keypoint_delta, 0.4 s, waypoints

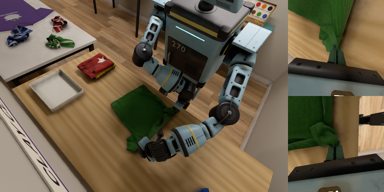R 288 805 543, -4 100 4, 61 -1 79, 4. L 54 805 291, -36 87 34, 63 49 -60, 2. Base. Camera 844, 8 78 62, 100 -10 0

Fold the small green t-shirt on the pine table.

R504502498482500477518500523 L495495504535521468493499508 B500500500
